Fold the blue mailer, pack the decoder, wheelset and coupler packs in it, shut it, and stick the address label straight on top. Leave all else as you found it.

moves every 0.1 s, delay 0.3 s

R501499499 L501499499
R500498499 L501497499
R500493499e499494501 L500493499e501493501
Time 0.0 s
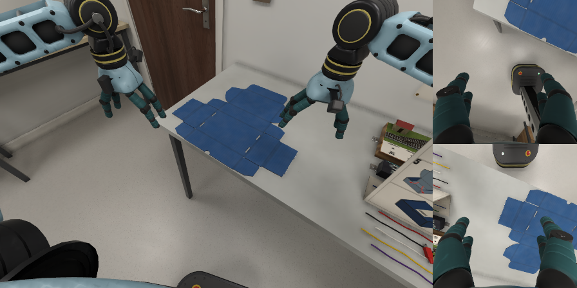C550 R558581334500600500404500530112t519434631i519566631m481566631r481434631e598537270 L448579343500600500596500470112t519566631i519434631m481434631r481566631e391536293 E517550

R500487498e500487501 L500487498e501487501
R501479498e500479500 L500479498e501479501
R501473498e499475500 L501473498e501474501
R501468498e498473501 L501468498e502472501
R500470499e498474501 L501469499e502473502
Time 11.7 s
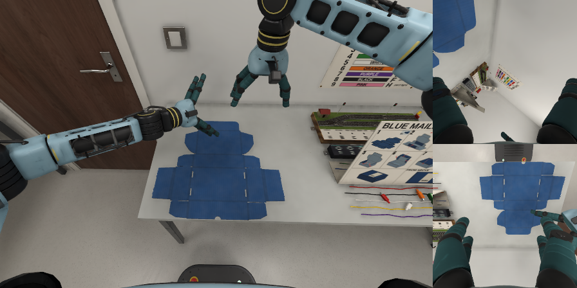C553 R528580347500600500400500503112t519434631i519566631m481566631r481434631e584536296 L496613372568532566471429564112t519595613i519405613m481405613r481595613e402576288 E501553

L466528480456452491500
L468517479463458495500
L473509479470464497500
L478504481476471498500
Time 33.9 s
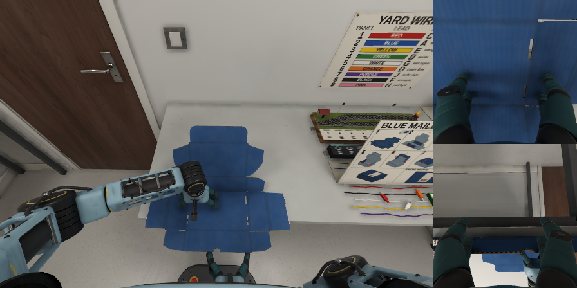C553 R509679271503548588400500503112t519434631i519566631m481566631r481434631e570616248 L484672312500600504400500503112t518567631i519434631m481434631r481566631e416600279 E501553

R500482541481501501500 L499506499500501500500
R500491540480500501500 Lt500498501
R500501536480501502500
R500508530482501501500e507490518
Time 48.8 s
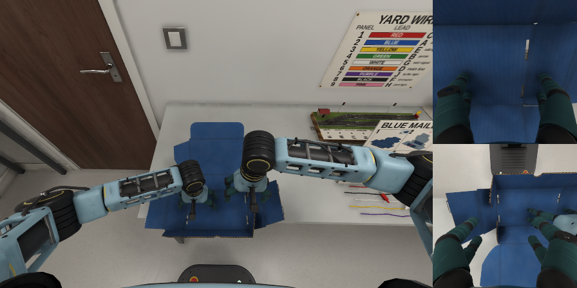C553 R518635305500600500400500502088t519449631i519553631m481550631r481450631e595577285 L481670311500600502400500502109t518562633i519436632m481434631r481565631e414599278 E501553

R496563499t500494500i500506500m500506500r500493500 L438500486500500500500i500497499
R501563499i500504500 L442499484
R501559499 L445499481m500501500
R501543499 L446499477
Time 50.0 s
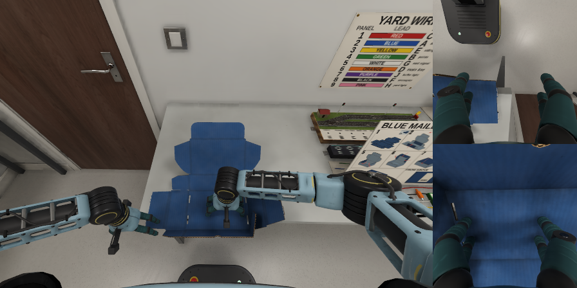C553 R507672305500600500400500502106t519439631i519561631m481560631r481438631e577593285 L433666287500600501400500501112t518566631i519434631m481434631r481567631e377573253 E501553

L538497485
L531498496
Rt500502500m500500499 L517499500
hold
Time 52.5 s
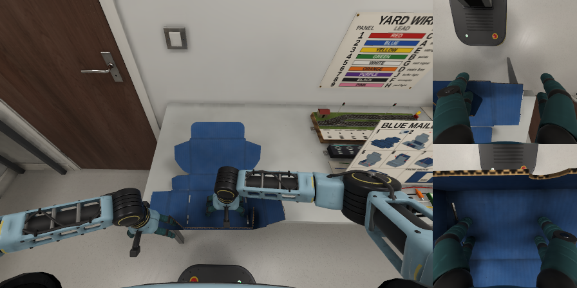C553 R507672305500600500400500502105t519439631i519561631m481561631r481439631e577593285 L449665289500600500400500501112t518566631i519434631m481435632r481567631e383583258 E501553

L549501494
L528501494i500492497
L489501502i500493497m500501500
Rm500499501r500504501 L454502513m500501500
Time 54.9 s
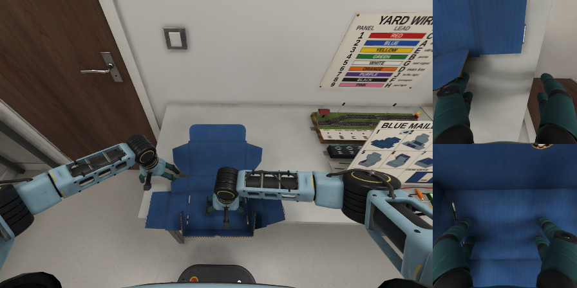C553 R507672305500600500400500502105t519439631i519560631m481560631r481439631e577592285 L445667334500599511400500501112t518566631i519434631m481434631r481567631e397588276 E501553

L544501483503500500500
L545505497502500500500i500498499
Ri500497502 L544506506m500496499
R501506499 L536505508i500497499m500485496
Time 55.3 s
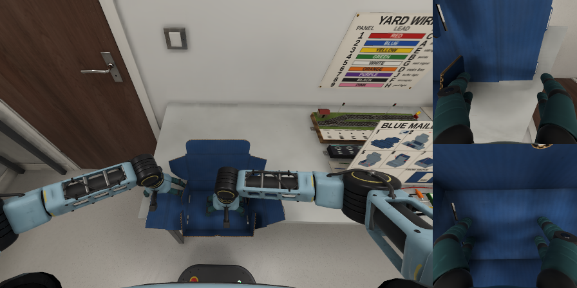C553 R507672305500600500400500502105t518439631i519560631m481561631r481439631e577593286 L454666321501599517400500501112t518566631i519436632m481434631r481567631e393589270 E501553

L523503506i500499500m500478494
Rt500504502i500499501 Lm500486495
Li500501500m500491496
hold
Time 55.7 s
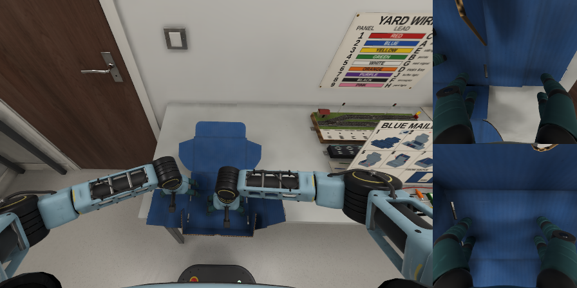C553 R507672306500600500400500503104t518439631i519560632m481560632r481439631e577592285 L467668322500598518400500501112t518566631i519433631m481438633r481567631e402595274 E501553

Rt500503501m500500499 L500500500m500498499
Ri500499500m500501500 Lm500501500
L488498498499502500500m500503501
L465496494497505501500m500504502
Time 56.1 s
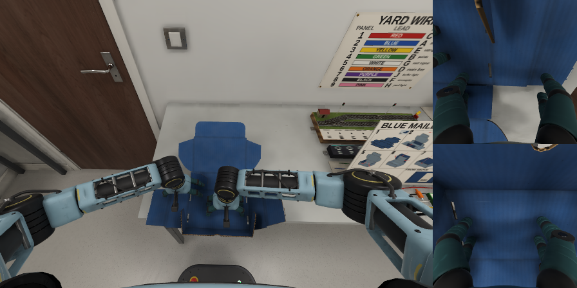C553 R507672305500600500400500502104t518439632i519560632m481560632r481440631e577592285 L468668322501598518400500501112t518566631i519434631m481427628r481567631e404595275 E501553

Ri500499500 L448496489493503500500m500504502
L445500486488497498500m500504502
Rt500503500r500503501 L458500487486490496500t500503499i500497499m500501500r500502499
Rr500502501 L475498491486484495500
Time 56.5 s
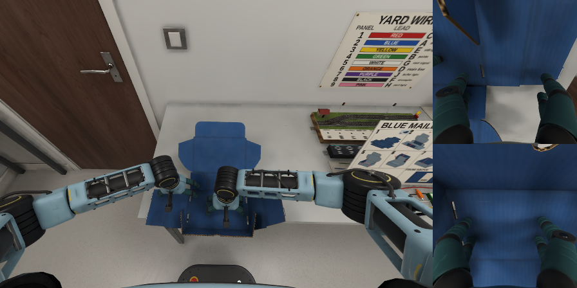C553 R507672305500600500400500502104t518440632i519560631m481561631r481440631e576592285 L462667321501599516400500504112t518566631i519434631m481430629r481567631e400594273 E501553

Rm500500499 L488495494488481494500t500505497i500495497m500497498r500505497
L493494495488480493500
L494495495489480493500t500505497i500494497m500495497r500505497
L495495496489480493500
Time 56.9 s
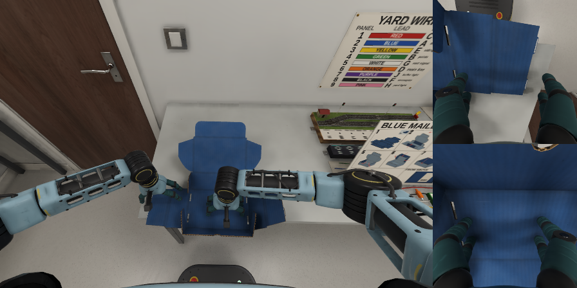C553 R507672306500600500400500502104t518440631i519560631m481560631r481440631e577592286 L449667317504600501400505492112t518569630i519432630m481432630r481568630e392588269 E501553

Ri500500501 L498496496489479494500t500505496i500494496m500494496r500505496e497497500
Ri500501500m500501500 L500497497489479494500t500504497i500496497r500504497
L502498498490479494500t500505496i500495496m500494496r500506496
L503500499490480493500
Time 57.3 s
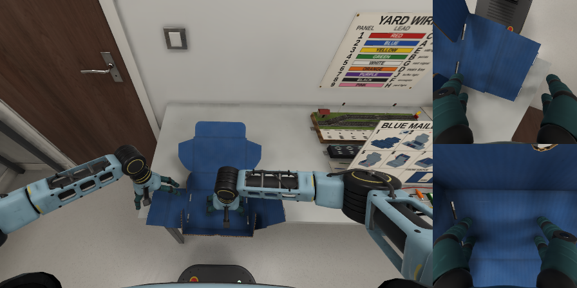C553 R507672305500600500400500502104t518440631i519560631m481560631r481439631e577592285 L447665315514599490406510467112t518574627i519426627m481427627r481573627e390587267 E501553

Rt500502501 L505501500490480493500t500505497i500494496m500494496r500506496
L507503501490479493500i500496497m500496497
Rm500501501 L509504501491479493500t500506497i500494496m500494496r500506496
L511505502491479494500
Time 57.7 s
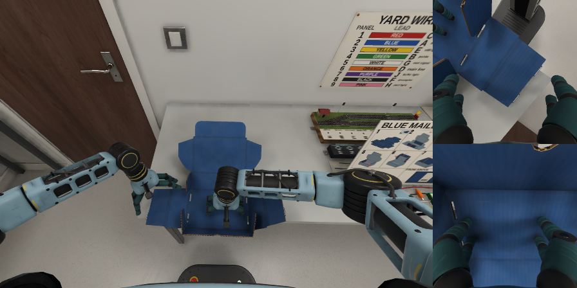C553 R507671305500600500400500502104t518440631i519560631m481560631r481440631e577592285 L448664314524595483418511444112t518579623i519421623m481421623r481579623e390586267 E501553

L513506503491479494500t500506496i500494496m500494496r500506496
L514507503491479494500i500495497
L514508503492479493500t500506496i500493495m500493496r500507496
Rt501501501i500501500 L515508504492478493500t500504497i500494496m500494496
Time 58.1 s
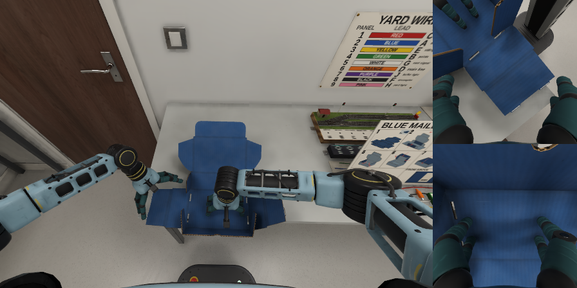C553 R507671305500600500400500502104t519440631i519560631m481561631r481440631e577592286 L451665315536591480435509424112t518585619i519416620m481416620r481585620e391589266 E501553

L515508503491478493500t500505496i500493495m500493495r500506495
Rm500500499 L514508503491478493500
L520508503493481495500
Rt500502501m500501499 L534507503495485498500
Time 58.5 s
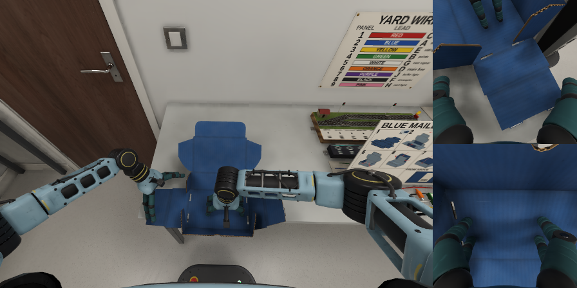C553 R507671305500600500400500502104t519440631i519560631m481561632r481440631e577592285 L456668316548586481457504410112t518592615i519410616m481409616r481592615e393592266 E501553

L538505497497492496500
L528502488499498489500
Rt500502500 L512500479499502481500
L503498476499505477500i500501501
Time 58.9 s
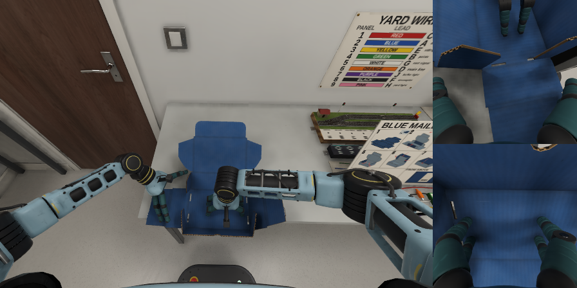C553 R507671305500600500400500502105t519439632i519560631m481560631r481439631e577592286 L465671317556581485478497403112t518594613i519406613m481405613r481592614e397595265 E501553

Ri500502500 L501499476500504477500i500502502
Rm500501500 L502501479504500477500
L507504483506493483500i500503502
L515506489507486492500i500503503e495504475
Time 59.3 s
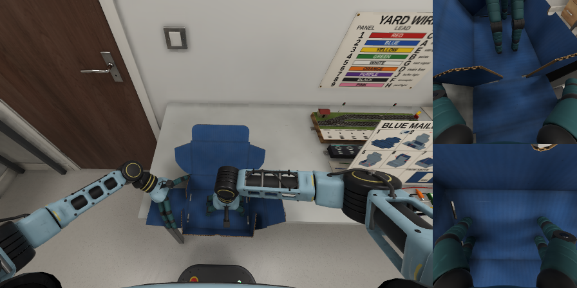C553 R507671305500600500400500502105t519439631i519560631m481561631r481439631e577592286 L470670311571568483476500403112t518594613i519404611m481405613r481592615e398599261 E501553

L517504495504484497500t500498501i500504503m500503502r500497502
L513498498499486495500t500496503i500506505m500506505r500493505
L508494500496492492500t500497503m500506505r500494505
Ri500502499 L506493502495498491500
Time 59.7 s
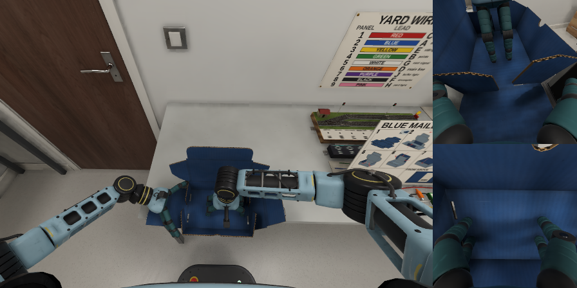C553 R507671305500600500400500502105t519440631i519561631m481561631r481440631e577592286 L473671307583555494486510401112t518594613i519406613m481405613r481592615e397601253 E501553

L505493503495501491500t501495504i500506505m500506504r500495504
L505492504495501490500i500504503
L505491503495501491500
Rt499501501m500500501 L506491503496500493500m500502501r500497501
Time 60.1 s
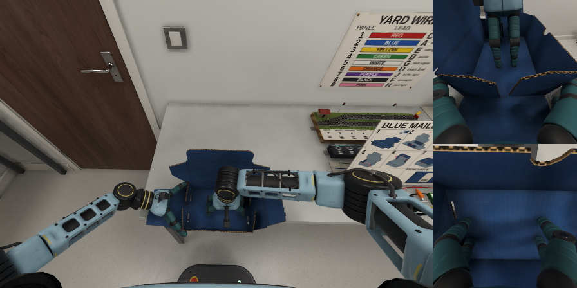C553 R508671306500600500400500502105t519439631i519560631m481561631r481439631e578592286 L475670307588548500496506400112t518591616i519409616m481411618r481586620e397602249 E501553

L506493502t501497502m500502501
L505495501499500498500m500501501r500498501
hold
Rt500502500m500501500 Lt501495503i500504503m500502501r500497501
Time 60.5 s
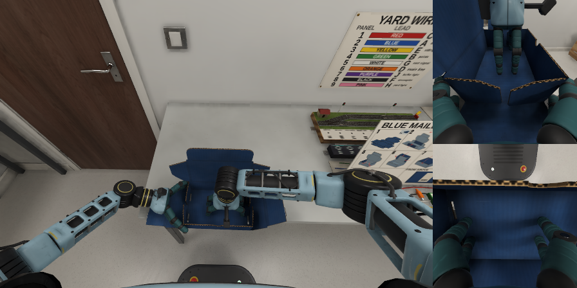C553 R508671305500600500400500502105t519439631i519560631m481561631r481439631e577592286 L476667308592539496496501400112t518588618i519411617m481416621r481582622e400604251 E501553

Lt501496503
Ri500501500 Lt501495503i500506504m500504502r500495502
Rt500503500m500501499 Lt500495503r500495503
R502499499t500503501i500497501m500499500r500504501
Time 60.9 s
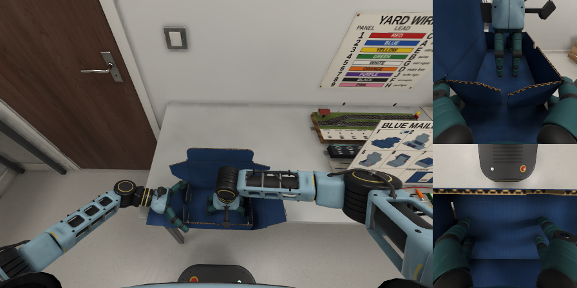C553 R508671306500600500400500502106t518439631i519561631m481560632r481439631e578592286 L477667308593537496496500400112t518586619i519411617m481418622r481580623e401604251 E501553

R502483499499501500500t500507502i500490502m500492502r500509502 Lt500497502m500503502r500495503
R503464499499502500500t500509502i500485503m500488503r500514503 Lm500504502
R504450500500503500500t500507501m500489502 Lt500496502i500506503m500507503r500492503
R505442499i500492501r500507501 Lt500497501i500505503r500493503
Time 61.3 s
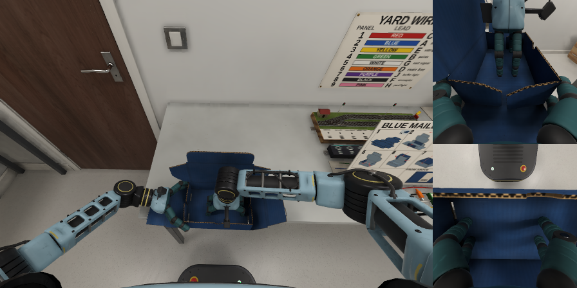C553 R508671305500600500400500502104t518440631i519560631m481560631r481440631e578592285 L477666308593537496496500400112t518583621i519414619m481419623r481578624e401604251 E501553

R505437499t500495499i500508498m500507498r500492498 Lt500499501i500504502m500504502r500496502
R514439498m500508497r500491497 Lt501500500i500503502m500502501r500498501
R535455497501500502500t500496499i500508498e540476493 Li500502501m500501500r500499500
R555473495502500505500t500500499i500501499m500501499r500498499 Lt500499500m500499500r500500499
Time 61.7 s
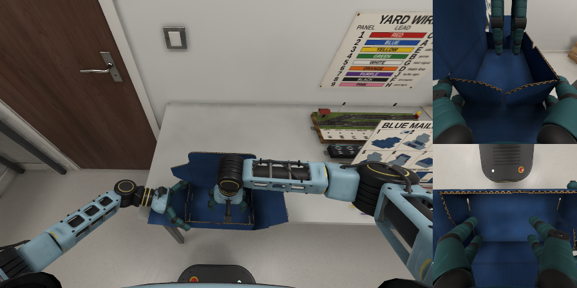C553 R509655305500600500400500505083t518448633i519547634m481549634r481452634e581588287 L477666308593537496496500400112t518581622i519416620m481421623r481577624e400604251 E501553

R567488494502500507500t500505501i500492501m500493502r500507502 Lr500501500
R569496493502500507500t500501500i500499500m500498500r500502500 Lm500499500r500501500
R568500493503500507500t500504501i500494501m500492501r500508501 Lt499500500i500501501m500498499
R566502493503501507500t500499499i500501499m500502499r500498499 Lr500501499
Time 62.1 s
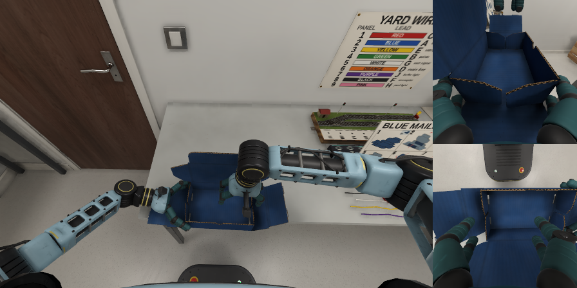C553 R521640304496600502400496505095t518444631i519555632m481556631r481444631e594580285 L477666308593537496496500400112t519582621i519416620m481420623r481578623e401604250 E501553

R566503493503501507500t500504500i500494500m500495500r500505500
R566503493503501507500t500498499i500502499m500502499r500498499 Lt501499501m500499499
R566502494503500507500t500503500i500495500m500494500r500506500
R558501495503500506500t500499499i500504499m500503499r500497499
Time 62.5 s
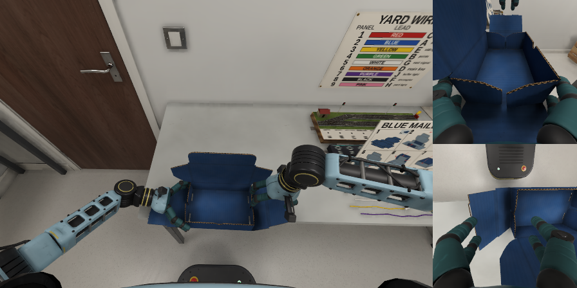C553 R543640302487599506401486505088t518447632i519551632m481551632r481449632e614572267 L477666308593538496496500400112t518582621i519416620m481419622r481579623e400604251 E501553

R538501497
R517500498
Rt500499500
hold
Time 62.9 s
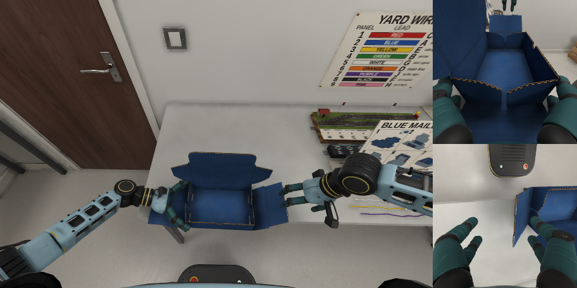C553 R564641301478597509403478505086t518448631i519550631m481550631r481450632e625559246 L477666308593538496496500400112t519582621i519416620m481418621r481580622e400604251 E501553

hold
hold
hold
hold
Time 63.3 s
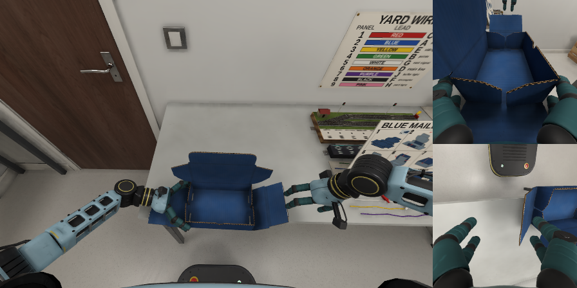C553 R566641300478597510403478505090t518447631i519553631m481553631r481447631e626557243 L477666308593538496496500400112t519582621i519416620m481418621r481580622e400604251 E501553

R499500498
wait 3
R516512497500501508500t500497500i500503500m500503500r500497500
R531526496500501515500t500496500i500505500m500505500r500495500
R533542497501502518500
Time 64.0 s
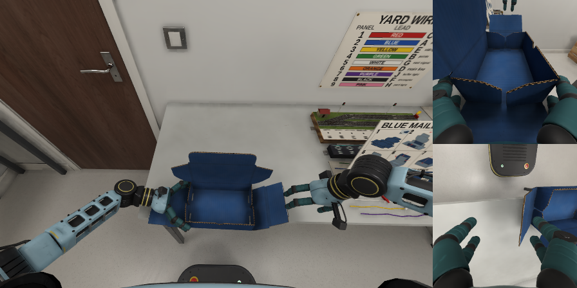C553 R566641300478597510403478505090t518447631i519553631m481553631r481447631e626557243 L477666308593538496496500400112t519582621i519416620m481418621r481580622e400604251 E501553

R521549500502501516500t500498500m500503500r500497500
R496539503502501512500
R474522504
R461502503501501503500
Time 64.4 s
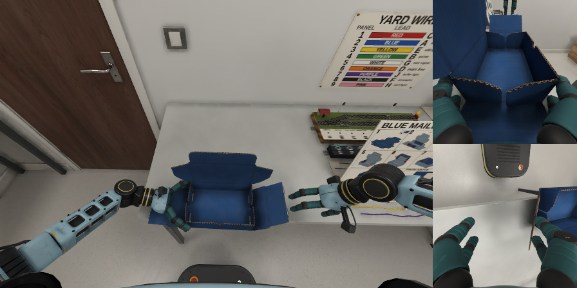C553 R573648299465593509407465505097t518443631i519557631m481556631r481443631e626555240 L477666308593538496496500400112t519582621i519416620m481418621r481580622e400604251 E501553

R458490502
R459485502
R462486502
R473491501e496506512
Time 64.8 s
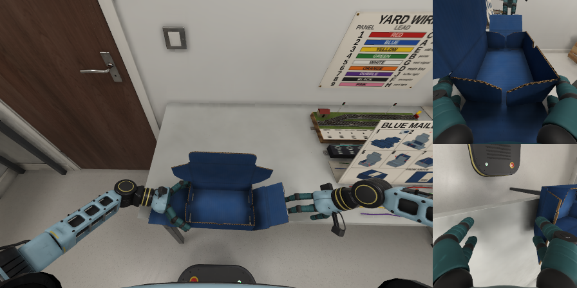C553 R568658300456589511411455506099t518442631i519558631m481558631r481442631e625561244 L477666308593538496496500400112t519582621i519416620m481418621r481580622e400604251 E501553

R485495500e498501508
Ri500501500
hold
hold
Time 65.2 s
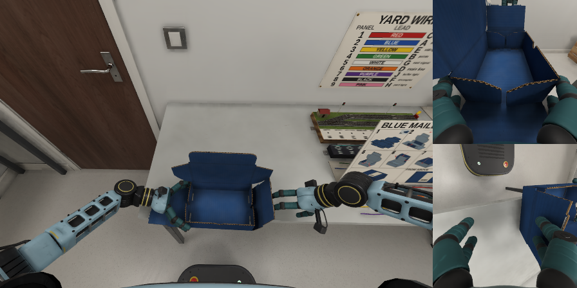C553 R555654302456589512411455506099t518442631i519557631m481558631r481442631e624564248 L477666308593538496496500400112t519582621i519416620m481418621r481580622e400604251 E501553

hold
R486496501t500503501i500496501m500495501r500504501
R473492503500500501500t500508502i500489502m500489502r500511502
R461488504t500515502i500479502m500478502r500522502
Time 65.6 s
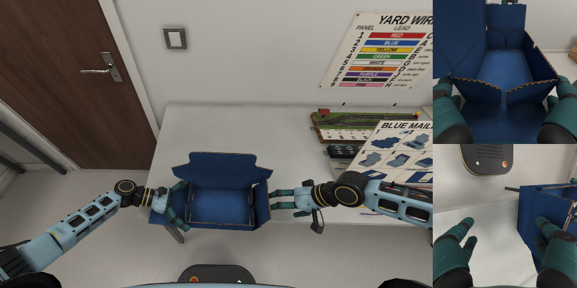C553 R554654302456589512411455506099t518442631i519557631m481558631r481442631e624564249 L477667308593538496496500400112t519582621i519416620m481418621r481580622e400605251 E501553

R459489505500500502500t500515501i500479501m500478501r500522501
R462496504500499503500t500519499i500473498m500472498r500528498
R468505503499499504500t500515497i500481496m500480496r500520496
R475510501t500491498i500519497m500515498r500485498
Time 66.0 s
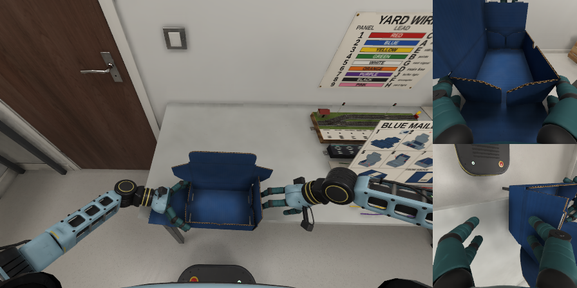C553 R545651303455589511411454506073t518453633i519543633m481544633r481456633e622566252 L477667308593538496496500400112t519582621i519416620m481418621r481580622e400605251 E501553

R480510500t500497499i500518499m500511499r500490499
R484509500t500489500i500532499m500524500r500482500
R486509499t500499500i500522498m500510499r500495499
R487509500499500497500t500497500i500519498m500505500r500495500
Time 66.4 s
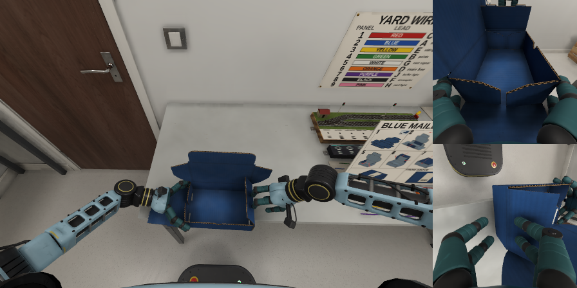C553 R535653304452587510413451506050t518461631i519528631m481531631r481467632e619572258 L476667308593538496496500400112t519583621i519415619m481418621r481580622e400604251 E501553

R489509500499500494500t500501500i500503500m500499500r500501500
R491507500498499491500t500505500i500487502m500491500r500508500
R493506501498499490500t500511499i500475501m500484499r500517498
R494506501497499489500t500517498i500467497m500474496r500526495
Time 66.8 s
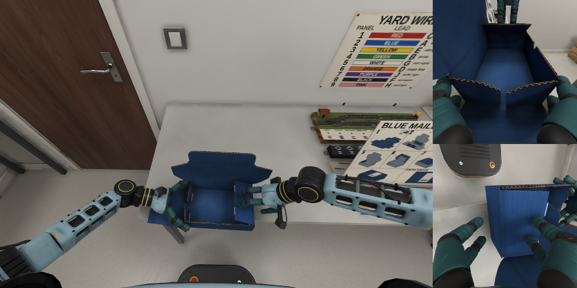C553 R530656304453588509412452506079t518458631i519553629m481544631r481458631e616576261 L477667308593538496496500400112t519583621i519415619m481418621r481580622e400604251 E501553

R495506501497499488500t500519496i500467494m500472494r500527493
R495507501497499487500t500497501i500501501m500505501r500493501
R495508501497499485500t500493502i500509502m500512503r500491502 Li500503502
R495509501497499485500t500491502i500515503m500517503r500488502
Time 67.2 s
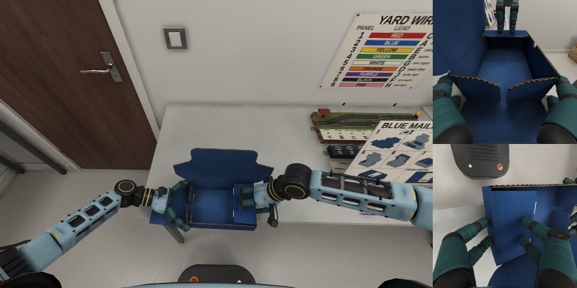C553 R528658305463593506407463506041t518471630i519529630m481526629r481473629e611579266 L477667308593538496496500400112t519582621i519415620m481418621r481580622e400605251 E501553

R497511501497499485500t500500501i500507502m500507502r500496502e476507522 Li500504502
R499517500498500483500t500503500r500502500e473509522 Lt500499500
R501521500499500481500t500505500i500502500m500502500r500505500 Li500503502
Rt500505500i500500499m500500499r500505500 Li500502501
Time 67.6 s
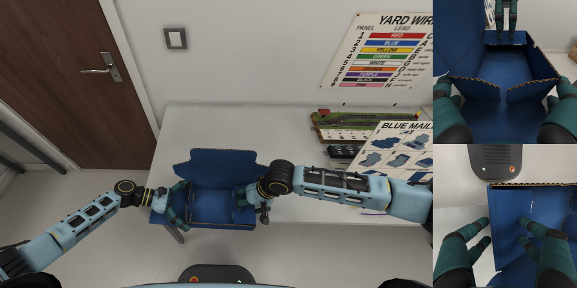C553 R527661305479598502403479506049t518467631i519532631m481533631r481467631e605582273 L477667308593537496496500400112t519583621i519415619m481418621r481580622e400604251 E501553

Rt500505500r500505500
R502501499t500501500r500505500
R503502499500500498500t500504499i500494500m500494500r500506499
R503502499500500498500t500512496i500480496m500480496r500517495
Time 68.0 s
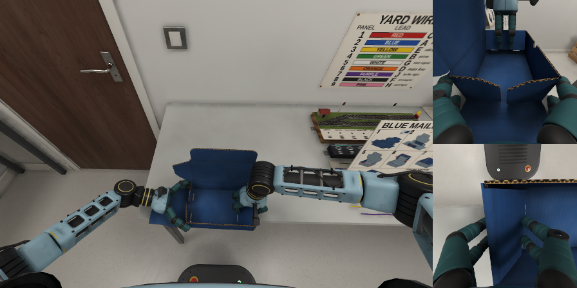C553 R527666305496600500400496506047t518472631i519534631m481535631r481470631e597585279 L477666308593537496496500400112t519582621i519416620m481418621r481580622e400604250 E501553

R503502499500500497500t500520493i500468491m500468491r500528489 Li500501501
R503500499t500520493i500469490m500469490r500529488
Rt500520493i500477491m500477491r500528487
R501498499i500482493m500483494r500526488 Li500503502
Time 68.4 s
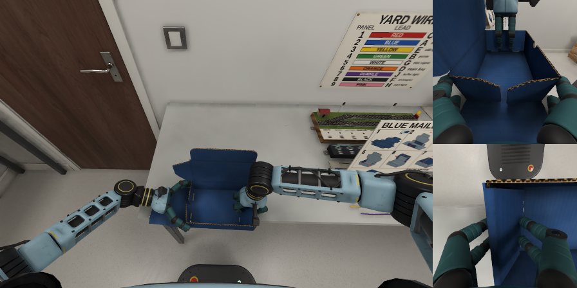C553 R528667305499600500400499507032t518477630i519526630m481526630r481478630e596585280 L477666308593538496496500400112t519582621i519416620m481418621r481580622e400604251 E501553

R501498499
R500498499t500512495i500486494
R500497499t500513495i500485493m500486494r500522489
R500497499
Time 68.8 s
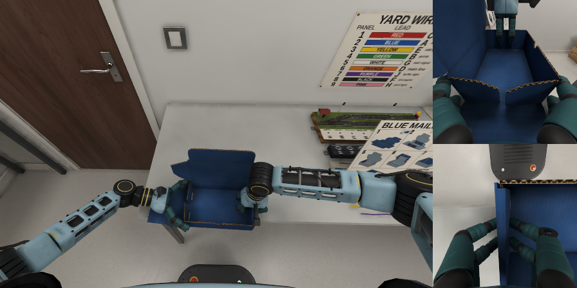C553 R530667305501600500400501507004t519490627i519510626m481510626r481490627e596585280 L476666308593537497496500400112t519582621i519414619m481418621r481580622e400604250 E501553

R500497499
R501498499
R501498499
Rt500512495m500484492
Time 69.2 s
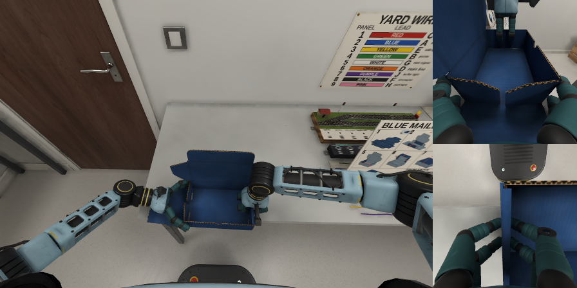C553 R530667305501600500400501507004t518491627i519511627m481511627r481491628e596585279 L476666308593537497496500400112t519582621i519414619m481418621r481580622e400604250 E501553

R499498499
R499497499
hold
hold
hold
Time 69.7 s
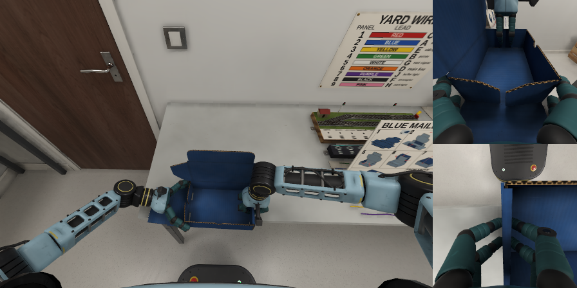C553 R531666305501600500400501507004t518491628i519511627m481511627r481491628e597584279 L477666308593537496496500400112t519582621i519414619m481418621r481580622e400604250 E501553

hold
R499501499
R499503499
R499505499
R499505499
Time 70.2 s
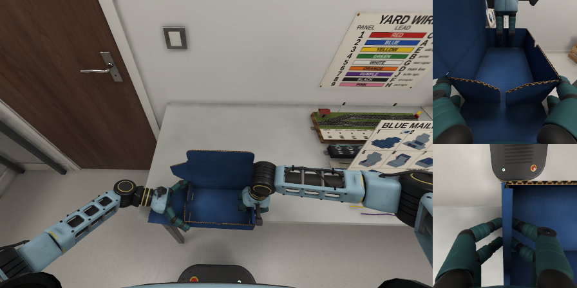C553 R531666305501600500400501507004t518492628i519511627m481511627r481492628e597584279 L477666308593537496496500400112t519582621i519414619m481418621r481580622e400604250 E501553

hold
Rt500508496i500488495m500488495r500516492
Rt500503499i500496499m500496499r500505498
Rt500499500i500501500m500501500r500499500
